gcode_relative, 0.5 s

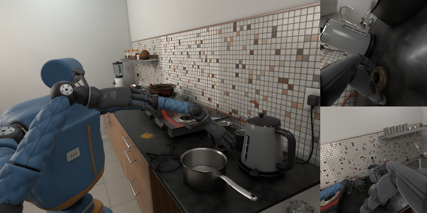R 489 -46 352, 4 83 -56, 97 10 21, 96, tips 17 -13 122, 29 106 124, 6 107 125, -18 107 121. L 732 353 21, 26 32 -91, -83 55 -5, 89, tips 17 6 124, 28 -99 125, 6 -100 125, -17 -100 121. Camera 839 -631 525, -38 88 -28, 92 38 -8

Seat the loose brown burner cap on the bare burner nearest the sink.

T1 G91 G1 X-0.4 Y-0.3 Z0.1
T2 G91 G1 X0.0 Y0.1 Z-6.0 A0.0 B0.0 C0.0 S80.0
T2 M100 (thumb) 0.0 -5.1 -0.2
T2 M100 (index) -0.2 4.7 0.3
T2 M100 (middle) 0.0 5.4 0.0
T2 M100 (ring) 0.1 5.2 0.0
